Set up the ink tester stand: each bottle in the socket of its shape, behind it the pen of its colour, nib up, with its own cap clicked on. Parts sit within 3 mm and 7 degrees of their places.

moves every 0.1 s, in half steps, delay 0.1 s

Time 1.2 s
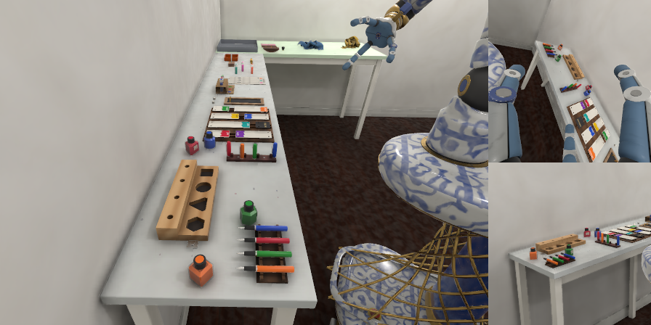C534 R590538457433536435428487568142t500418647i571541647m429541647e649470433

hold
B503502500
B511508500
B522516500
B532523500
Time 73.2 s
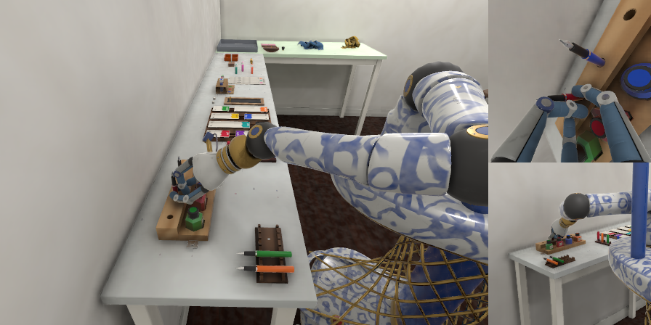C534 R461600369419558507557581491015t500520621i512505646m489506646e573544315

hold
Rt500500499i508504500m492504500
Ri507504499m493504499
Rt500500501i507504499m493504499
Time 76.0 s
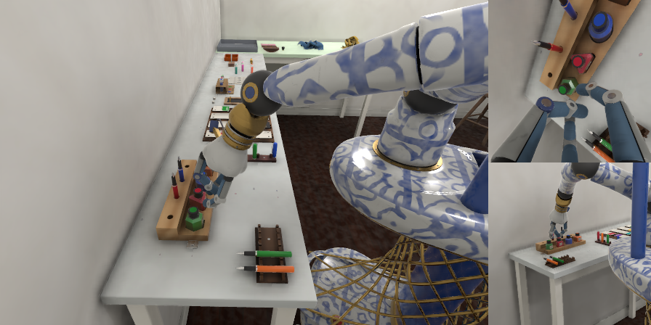C534 R483593357459591500591541492025t500520621i518510646m482511647e577509323

R533502473496496459500
R533504473496496461500
R533504471496496461500
R532504469496496461500
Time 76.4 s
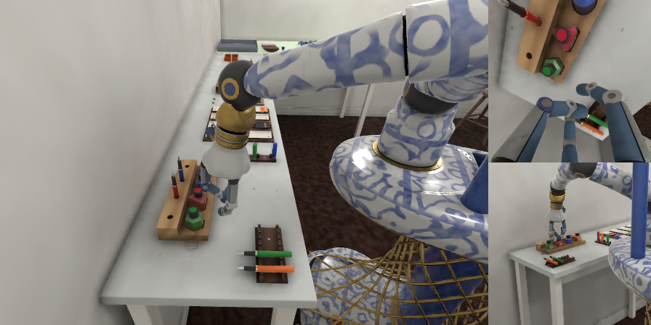C534 R491594351486599498599514494025t500520621i518510646m482511647e573508325

R531504471496496461500
R533506471496496459500
R533506471496496459500
R533506471496496461500e462526512
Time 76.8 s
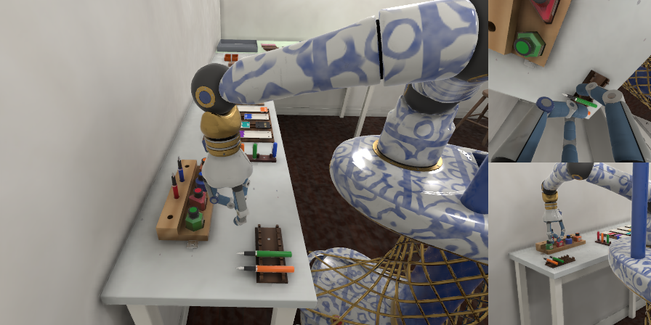C534 R499594345514599496599486497025t500520622i518510646m482511647e566510328

R535508470496498461500
R535510470496498461500
R533512471494496462500
R531520473494496462500
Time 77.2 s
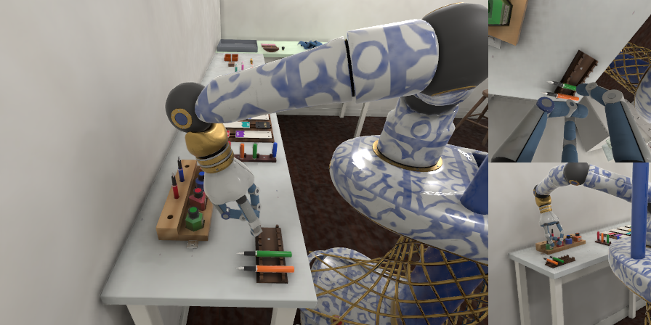C534 R506596339540592495592460499025t500520621i518510646m482511647e559515330

R528526476496498466500
R519530486497500478500
R508528493497500490500
R502518499
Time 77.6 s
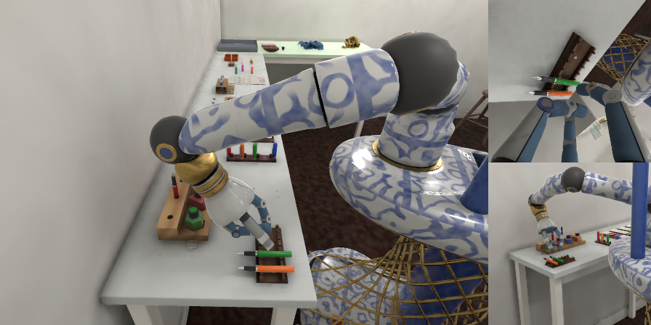C534 R512601335557582495582443502025t500520622i518510646m482511647e552523333

hold
hold
hold
R501514497
R503528495
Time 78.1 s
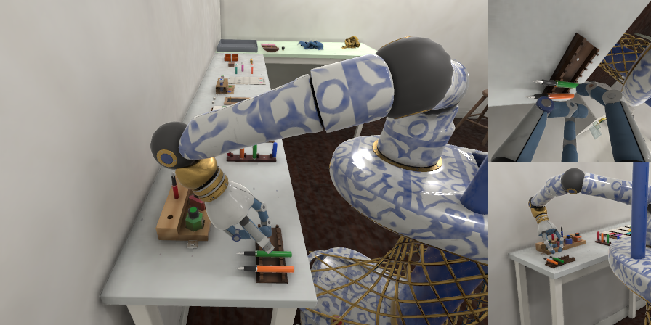C534 R512602335558581494582442502025t500520621i518510646m482511647e551524333

R503534495
R501530497498500501500e498522494
R502526499
R502518499
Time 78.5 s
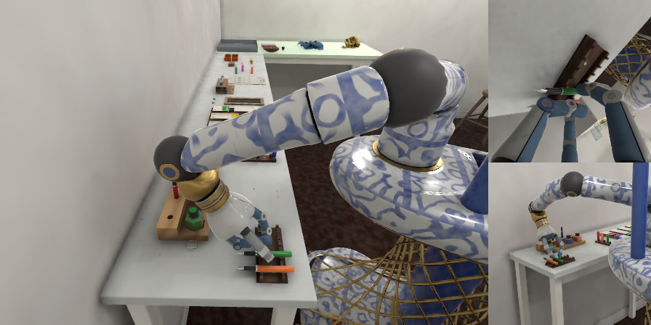C534 R512609334558581494582442502025t500520621i518510646m482511647e551528332

R500510500
hold
hold
hold
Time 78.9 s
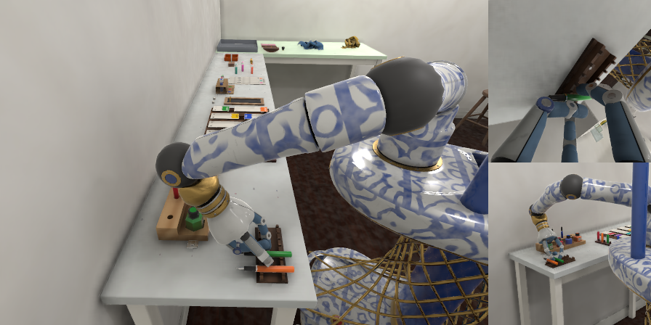C534 R512611334558582494582442503025t500520622i518510646m482511647e550529332

Ri494497500m506496500
hold
hold
hold
